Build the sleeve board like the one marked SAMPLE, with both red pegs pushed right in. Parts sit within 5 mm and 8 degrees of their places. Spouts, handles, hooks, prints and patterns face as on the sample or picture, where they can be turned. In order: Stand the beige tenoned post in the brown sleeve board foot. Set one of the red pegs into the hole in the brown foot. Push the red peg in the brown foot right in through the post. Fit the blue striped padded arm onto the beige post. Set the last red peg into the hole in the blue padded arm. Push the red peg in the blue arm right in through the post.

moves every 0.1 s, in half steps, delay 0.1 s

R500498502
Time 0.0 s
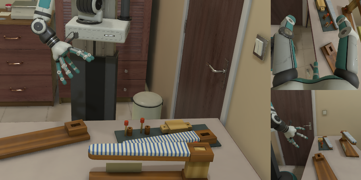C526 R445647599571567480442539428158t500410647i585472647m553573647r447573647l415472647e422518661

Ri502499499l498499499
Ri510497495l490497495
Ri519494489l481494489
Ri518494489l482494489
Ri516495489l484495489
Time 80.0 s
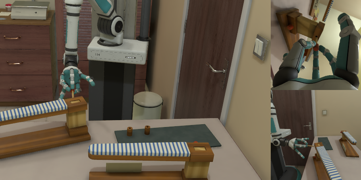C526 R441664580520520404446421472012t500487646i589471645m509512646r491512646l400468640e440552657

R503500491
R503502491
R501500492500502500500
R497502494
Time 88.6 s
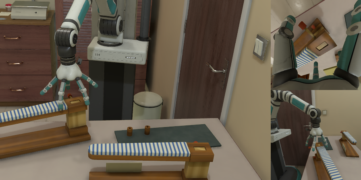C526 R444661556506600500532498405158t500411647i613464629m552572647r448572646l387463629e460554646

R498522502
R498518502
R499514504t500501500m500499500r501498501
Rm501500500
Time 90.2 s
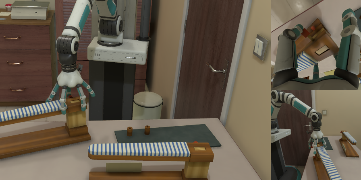C526 R444666556504600503533501406119t500433652i596469642m537553653r459558651l405469643e460557643

R504498501t500505500i493502503m499498500r505491501
R504498499t500506500i496501502m498497500r506490501
Rt500504500i496501501m499499500r505492501
R502498500t500506501i498501501m499498500r505491501
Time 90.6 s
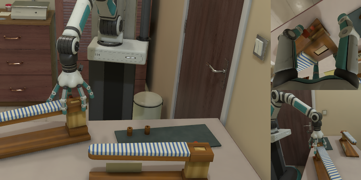C526 R445666555504600503533501406115t500434651i588471645m536551653r460557651l405469643e460557642

R502498498t500504501i498501501m500499500r504493501l498499499
R502498498t500506500i500501500r504492500l497499498
R502498498t500505500i499500500m501500500r503495500l498499499
R504498499t500507500i501500500m500499500r503494500l498500499
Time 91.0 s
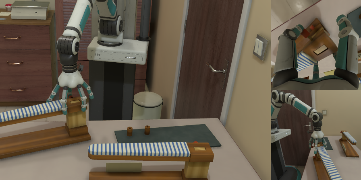C526 R445666554504600503533502406113t500434652i586472646m536550653r461554651l403468642e460558642

R504498499t500506501i499500500m501501500r502496501l500501500
R502498498t500507500i501500500m500499500r503495500l500500499
R502498498t500506500i499500500m501501500r502496500l500499500
R502498498t500508500i501500500m500499500r502496500l502500501
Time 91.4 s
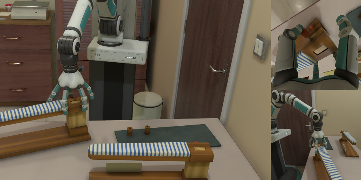C526 R446666554504600503533502406113t500434652i586472646m536550653r462553651l403469642e461558641

R504498497t500506501i499500500m501501500r501498501l505501503
Rt500507501i501500500m500499500r501497501l501501501
R502498498t500510500i501499499m498497500r503495500l501500500
Rt500514498i502499499m494492497r508489497l499500499
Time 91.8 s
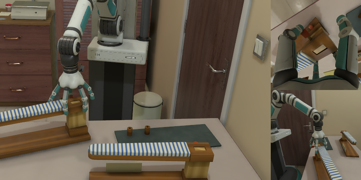C526 R446666553504600504533502406112t500434652i586472646m537550653r463552652l405469643e461558641

R502500500t500517496m494492497r508489497l498500499
Rt500517495m495493496r508488496l501501500
R500498502t500523492i501500500m490486493r513480493l501500500
Rt500522493m489485493r514479493l500499500
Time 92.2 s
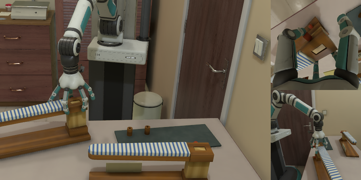C526 R447667553504600503533502406094t500445649i588471646m531543650r467547649l404469642e461559641

Rt500524493i501500500m489485494r515477493l502501501
Rt500525493l502501501
Rl500501500
Rl501500500
hold
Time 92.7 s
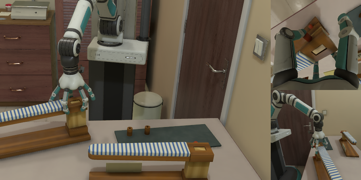C526 R446667553504600503533502406091t500445647i589471645m529542647r468546647l409471644e461559641

hold
Rl503501501
hold
Rl503501501
hold
hold
hold
Rm489485496
hold
Rr514477494
hold
Rt500524494
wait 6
Rr514476493
hold
R500494502
R503496504498500502500m490485496
R503496506497500505500
R505498505497500505500
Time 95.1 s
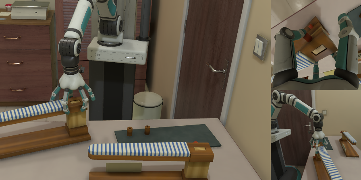C526 R447667553503600502533501406091t500445647i589471645m529542647r467546647l411471645e461558641

R505502505495500505500
R505504505495500507500
R505504507495500507500m491486496r514477494
R505506505495500507500
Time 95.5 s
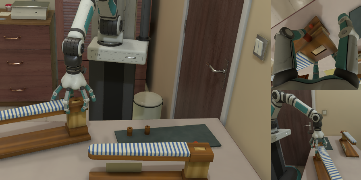C526 R447668554499600499533500406091t500445646i589471645m528541646r467546647l411471645e462557642

R505508507495498505500m492486497r515477494
R505506507497498505500m493486497
R505504505498500502500
R505502505
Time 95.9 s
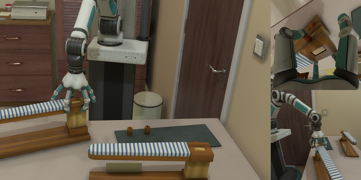C526 R447668554496600497534498406091t500445646i589471645m527542646r467546647l411471645e464555644

R505500505
Rm494485497r516477493
hold
hold
Rm494485497
Rm495485497
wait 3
Rt500518496m496488498r511484495
Rt500508499m498495500r505493499
Rt500499500m500500501r500500501
Rm501500500r500500501
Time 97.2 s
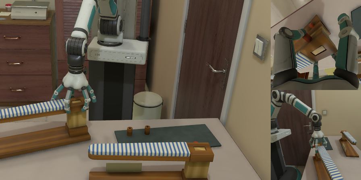C526 R448668554496600497534498406093t500445646i589471645m527542646r466546647l411471645e464555644

Rm501500500r501500500
Rt500499500m502500500r501500500
Rt500498500m502502500r500501500
Rt500494500i507498496m507507500r498504499l495498498
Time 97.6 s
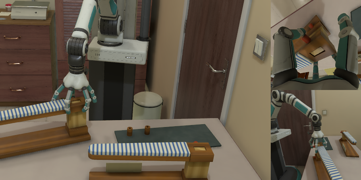C526 R448668554496600497534498406097t500442646i589471645m528543646r464549648l411471645e464555644

Rt500491500i513496492m509510500r496507499l484495491
R498498502t500490500i516495490m510511500r494510499
Rt500490500i513496491m509510500r494509499l487496491
Rt500490500i510496492m508509500r494508500l490497492
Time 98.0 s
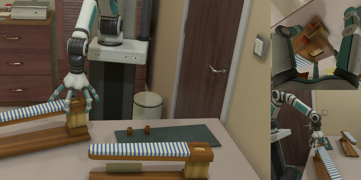C526 R448668554496600497534498406123t500431647i604466636m539555647r458558647l396466636e464555644

Rt500490500i508497494m507509500r494508500l492498493
R498486502498500500500t500490500m507509500r494508500
R498472502496500501500t500491500i503499497m506507500r494508500l497499497
R499456506488500502500t500489500m506508500r495507500
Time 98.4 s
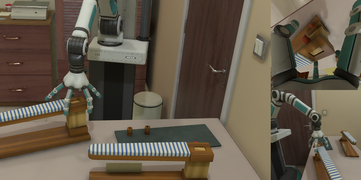C526 R448667554496600496534497406147t500419647i612464630m547565647r451567647l389464630e464554645

R500446512480500503500t500494500m503504500
R502436522472500505500m503504500
R503434532466500506500t500499500
R505436542463500506500
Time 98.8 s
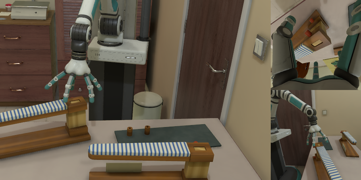C526 R449653558492597476534480408158t500411647i612463629m553573647r447573647l388464629e467542661

R506442546465500506500
R504450544468500503500
R502458538472500503500
R501466530480500501500
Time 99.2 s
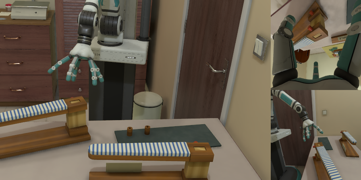C526 R450642566488587452535459416158t500410647i612463629m553573647r447573647l388464629e470534682

R502474522490500502500
R500484512496500501500
hold
R498498502
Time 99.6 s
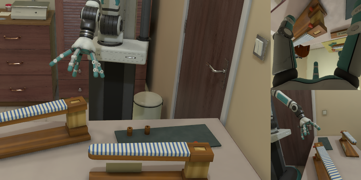C526 R450638569488585448536455418158t500410647i612463629m553573647r447573647l388464629e471533688

hold
hold
R504500489
R510502474
R519506454
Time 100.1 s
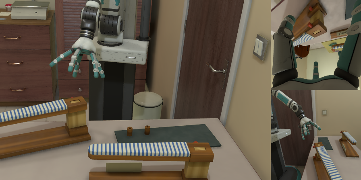C526 R451638566488585448536455418158t500410647i612463629m553573647r447573647l388464629e470534685

R528508436
R533510421
R536510415
R533516423
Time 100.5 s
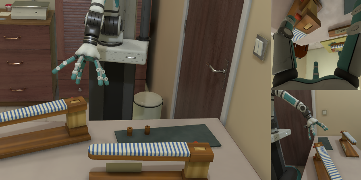C526 R458641549488585449536455418158t500410647i612463629m553573647r447573647l388464629e471538670

R526524441
R516526465
R507524483
R503522493
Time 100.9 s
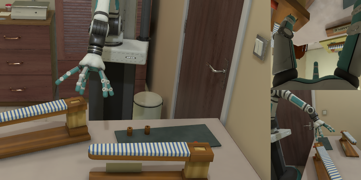C526 R463646540488585449536455418158t500410647i612463629m553573647r447573647l388464629e472542662

R502520498
R500514500
R498508502
R498506502
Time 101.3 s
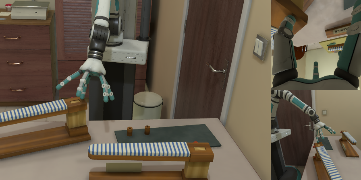C526 R463650539488585448536455418158t500410647i612463629m553573647r447573647l388464629e472544659

R501508504
R503512504
R505514503
R502516502
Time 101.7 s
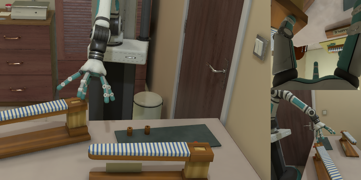C526 R464651539487585449536456418158t500410647i612463629m553573647r447573647l388464629e472544658

R500514500
R500514500
R500516500
R498518500
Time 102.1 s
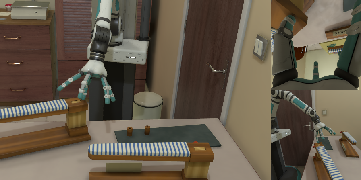C526 R464651539487586450537457417158t500410646i612463629m553573647r447573647l388464629e473545657

R498518500
hold
hold
R496510503
R496506503
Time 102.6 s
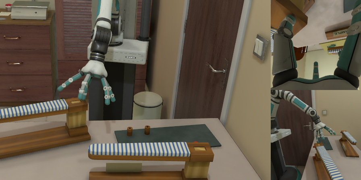C526 R465652539486586451537459417158t500410646i612463629m553573647r447573647l388464629e473545657

R497502505t500499500
R497500505
hold
R497500505
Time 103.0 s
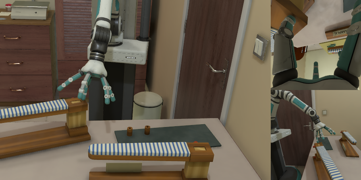C526 R464651539487586450537457417158t500410647i612463629m553573647r447573647l388464629e473544657

R497500505
R496498503
hold
R496498503
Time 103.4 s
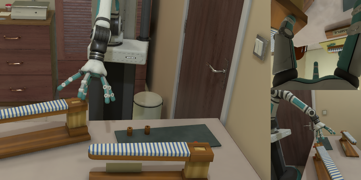C526 R464651539488585449536456418158t500410647i612463629m553573647r447573647l388464629e472544658

hold
R496498503
hold
R496498503
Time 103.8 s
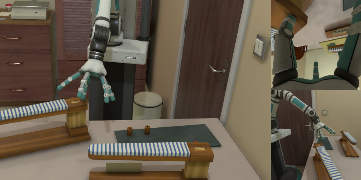C526 R464650539488585449536455418158t500410647i612463629m553573647r447573647l388464629e472544658

R496498503
R496498503
R496498503
R496496503
hold
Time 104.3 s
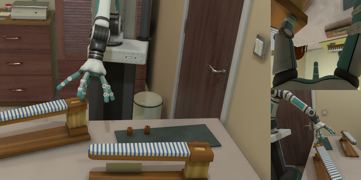C526 R464650539488585448536455418158t500410647i612463629m553573647r447573647l388464629e472544659

R496496503
hold
R498494500
R498492500
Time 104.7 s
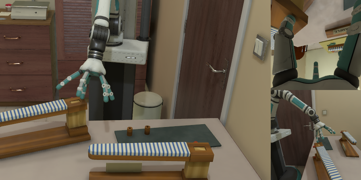C526 R463650539488585448536455418158t500410647i612463629m553573647r447573647l388464629e472544659

R498492502
R498488502
R498486502
R498490502
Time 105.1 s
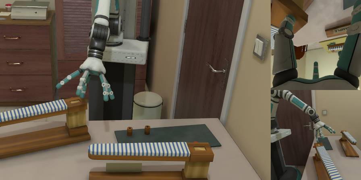C526 R463648539488585448536455418158t500410647i612463629m553573647r447573647l388464629e472543660

hold
hold
R496504501
R494512501
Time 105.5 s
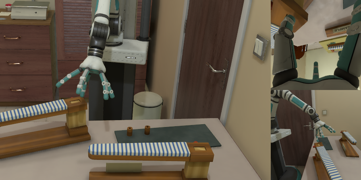C526 R463648539488585448536455418158t500410647i612463629m553573647r447573647l388464629e472543660

R498516500
R502514502
R505512503
R505514505t500501500
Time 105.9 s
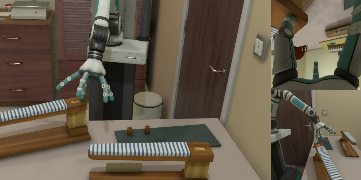C526 R463650539488585448536455418158t500410647i612463629m553573647r447573647l388464629e472544658

R505516503
R502516502
R502512502
R505512503
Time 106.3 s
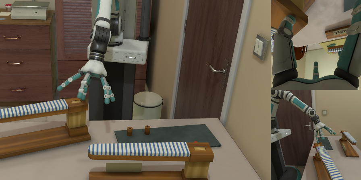C526 R464651539487585450537457418158t500410646i612463629m553573647r447573647l388464629e473544657

R507512503
R507512505
R505510505
R505510505t500499500
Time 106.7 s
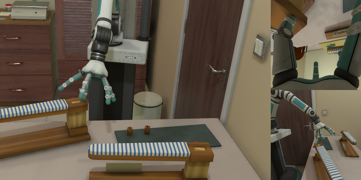C526 R465651539487586450537458417158t500411647i612463629m553573647r447573647l388464629e473544657

hold
hold
hold
Rt500498500
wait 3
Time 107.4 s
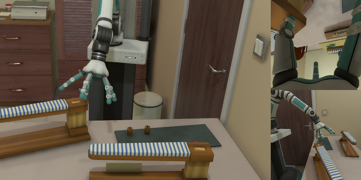C526 R466651539487586450537458417158t500411647i612463629m553573647r447573647l388464629e473544658

Rt500498499
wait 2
R499508504t500498499
R497506507
Rt500497499
R497504505
hold
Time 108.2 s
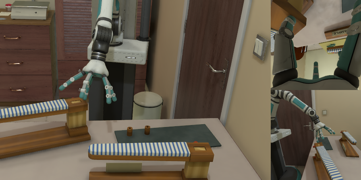C526 R466651540487585449537457418158t500411647i612463629m553573647r447573647l388464629e473544658

R497504505t500497498
Rt500497498
R497502505
Rt500496499
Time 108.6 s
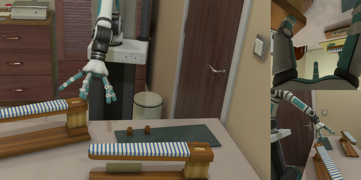C526 R466651540488585449536456418158t500411646i612463629m553573647r447573647l388464629e473544658

R499500504
R497500505
R496500503
R496498503
Rt500498499
R497498505
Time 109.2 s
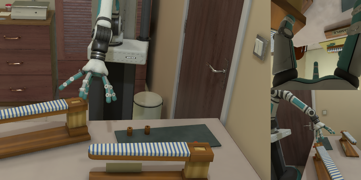C526 R466651540488585449536456418158t500409646i612463629m553573647r447573647l388464629e473544659

hold
R496498503t500499500
R496496503
R498494502
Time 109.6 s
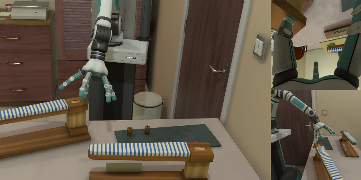C526 R465650540488585448536455418158t500409646i612463629m553573647r447573647l388464629e473543659

R498494502t500499500
R498492502
R498488502t500502500
R498486502
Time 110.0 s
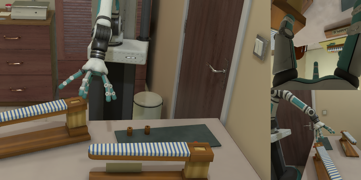C526 R465649540488585448536455418158t500408646i612463629m553573647r447573647l388464629e473543660

R498488500
hold
hold
hold
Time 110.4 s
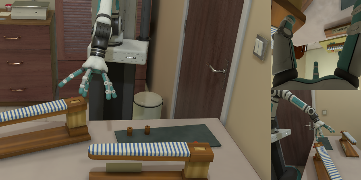C526 R465647540488585448536455418158t500410646i612463629m553573647r447573647l388464629e473543660

hold
hold
R497498505
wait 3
R498486502
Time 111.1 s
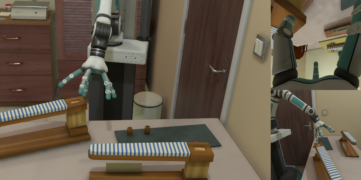C526 R465647540488585448536455418158t500410646i612463629m553573647r447573647l388464629e473543661

R498470502
R498454511
R498444523
R500442545
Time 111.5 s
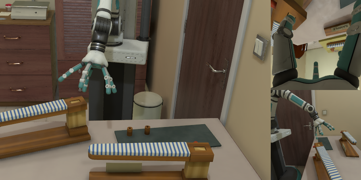C526 R465639542488585448536455418158t500410646i612463629m553573647r447573647l388464629e473540666

R500446561
R501454563
R499462553
R499472539
